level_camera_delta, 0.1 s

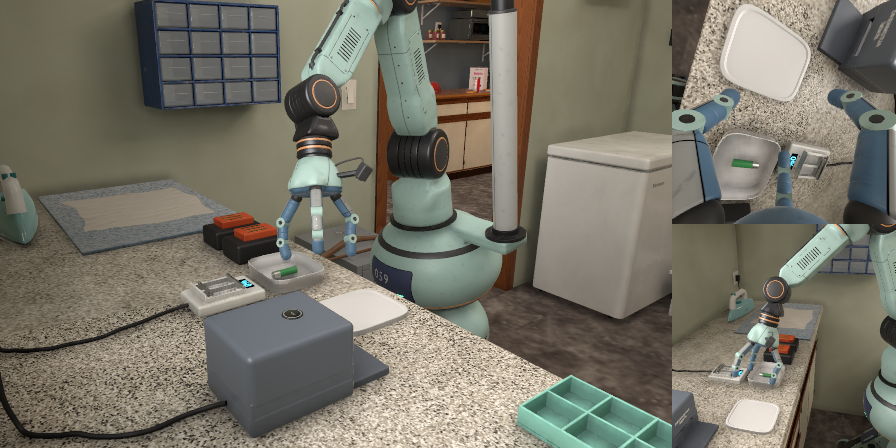R -28 305 835, 5 90 -42, -85 -19 -49, 108, tips 0 -62 147, 54 31 147, -53 31 147. Camera 399, 0 30 95, 100 0 0

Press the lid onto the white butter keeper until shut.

R519501487513478504520t500491500i507504500m492505500
